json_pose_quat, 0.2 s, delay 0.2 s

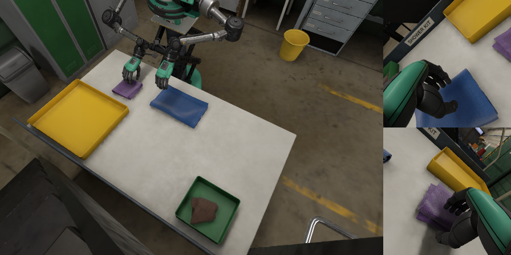R 528 63 33, 27 -1 -96, 96 1 27, 49, tips 15 15 124, 21 79 125, 4 79 125, -13 79 122, -28 80 109. L 519 291 139, -1 1 -100, -100 2 1, 37, tips 15 -21 125, 21 -72 125, 4 -73 125, -13 -73 122, -28 -75 109. Base. Camera 1132 835 1044, -43 -25 -86, -52 85 1
{"right": {"position": [0.528, 0.063, 0.033], "rotation": [0.101, 0.696, 0.704, 0.092], "gripper": 0.049, "thumb": [0.015, 0.015, 0.124], "index": [0.021, 0.079, 0.125], "middle": [0.004, 0.079, 0.125], "ring": [-0.013, 0.079, 0.122], "little": [-0.028, 0.080, 0.109]}, "left": {"position": [0.519, 0.291, 0.139], "rotation": [0.002, 0.701, -0.713, -0.006], "gripper": 0.037, "thumb": [0.015, -0.021, 0.125], "index": [0.021, -0.072, 0.125], "middle": [0.004, -0.073, 0.125], "ring": [-0.013, -0.073, 0.122], "little": [-0.028, -0.075, 0.109]}, "base": [0.000, 0.000, 0.000]}

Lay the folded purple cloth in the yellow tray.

{"right": {"position": [0.529, 0.062, 0.024], "rotation": [0.101, 0.697, 0.705, 0.091], "little": [-0.028, 0.081, 0.109]}, "left": {"thumb": [0.015, -0.021, 0.124], "index": [0.021, -0.073, 0.125], "middle": [0.004, -0.072, 0.125]}}
